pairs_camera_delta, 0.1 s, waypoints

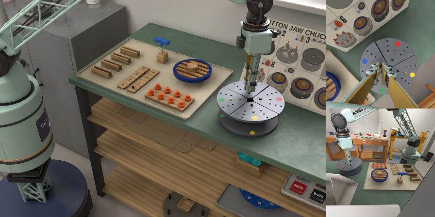R 329 -87 1537, 4 81 58, 15 57 -81, 7. Base. Camera 1025, -4 -78 -62

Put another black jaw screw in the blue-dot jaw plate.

position x=+0 y=+0 z=+1 rotation rx=+0.2 ry=-0.5 rz=-0.1 grip=-7 | base forward=+0 left=+0 turn_left=+0.0
